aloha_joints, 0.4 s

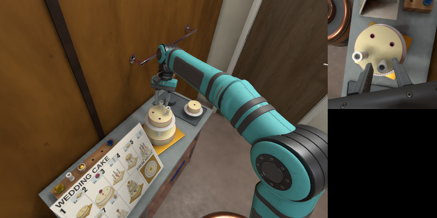R joints 31 15 86 12 95 38, 677 -315 202, -12 32 -94, 94 34 0, 40. Camera 372 173 763, 35 -59 -72, -83 -56 6
[0.541, 0.263, 1.493, 0.215, 1.652, 0.670, 0.36]

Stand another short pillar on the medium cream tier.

[0.539, 0.259, 1.464, 0.217, 1.684, 0.679, 0.36]
